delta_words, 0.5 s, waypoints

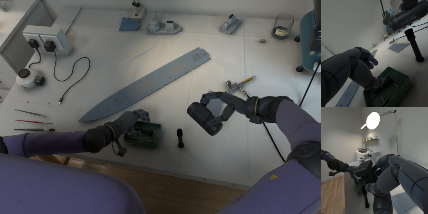R 67 678 417, -77 61 -19, -43 -28 86, 35, tips 17 15 106, 26 66 107, 7 66 107. L -155 818 470, 37 90 25, -48 41 -77, 37, tips 17 -13 105, 26 -66 107, 7 -66 107. Camera 896, -9 83 55, 99 11 0

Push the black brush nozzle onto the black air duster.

R up 1 tipaway 0 close 15t504538485i500474490m500486496 L right 26 up 20 near 35 tipaway 26 cw 17 tipleft 12 close 1t500499500i500500500m500500500
